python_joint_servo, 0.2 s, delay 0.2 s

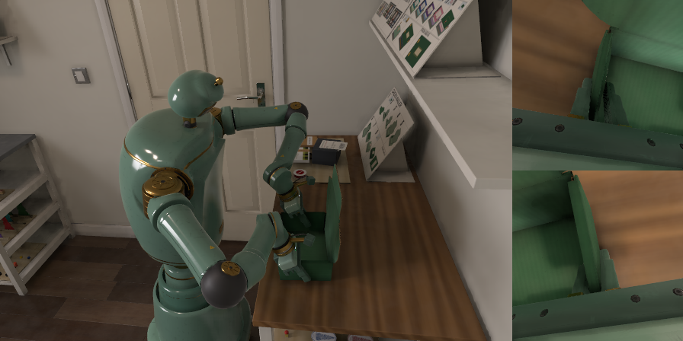R joints 93 52 -106 133 66 -89 114, 457 -192 18, 47 3 -88, 6 -100 0, 9. L joints 106 15 -112 120 87 -97 146, 453 34 41, 46 4 -89, 7 -100 0, 18. Torso joints 239. Base. Camera 485 -972 845, -16 85 -51, 99 15 -7
right.servo_j([1.622, 0.915, -1.850, 2.329, 1.159, -1.546, 1.986])
right.gripper.move(0.009)
left.servo_j([1.855, 0.255, -1.954, 2.092, 1.511, -1.696, 2.549])
left.gripper.move(0.018)
torso.move(0.239)
base.move(0.000, 0.000, 0.000)

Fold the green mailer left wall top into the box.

right.servo_j([1.601, 0.920, -1.856, 2.335, 1.096, -1.538, 1.995])
right.gripper.move(0.000)
left.servo_j([1.832, 0.254, -1.994, 2.103, 1.426, -1.718, 2.603])
left.gripper.move(0.000)
torso.move(0.238)
